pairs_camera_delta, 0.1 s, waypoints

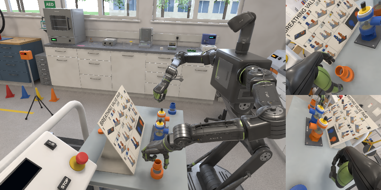R 121 47 1276, -4 90 43, -72 28 -64, 0, tips 17 39 105, 20 54 108, 7 43 74, -10 40 66, -22 39 59. L 57 290 807, -2 91 42, 83 25 -49, 74, tips 15 -2 124, 24 -91 126, 6 -91 125, -10 -40 66, -22 -39 60. Base. Camera 692, 3 -90 -43

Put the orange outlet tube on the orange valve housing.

R: position x=+0 y=+0 z=+0 rotation rx=-0.4 ry=-0.2 rz=+0.3 grip=+1 thumb thumb_x=+4 thumb_y=+20 thumb_z=-16 index index_x=+5 index_y=-19 index_z=-16 middle middle_x=+0 middle_y=+0 middle_z=-3 ring ring_x=+0 ring_y=+0 ring_z=-3 little little_x=+1 little_y=+0 little_z=-3 | L: position x=+9 y=+14 z=+18 grip=-1 thumb thumb_x=+0 thumb_y=+0 thumb_z=+0 index index_x=+0 index_y=+0 index_z=+0 middle middle_x=+0 middle_y=+0 middle_z=+0 ring ring_x=+0 ring_y=+0 ring_z=+0 little little_x=+1 little_y=+0 little_z=+0 | base forward=+0 left=+0 turn_left=+0.0
